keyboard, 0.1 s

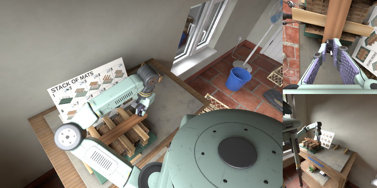R 75 704 491, 0 100 0, -81 0 59, 15. Base. Camera 891, 8 76 65, 99 -11 0

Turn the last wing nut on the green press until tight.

> z38
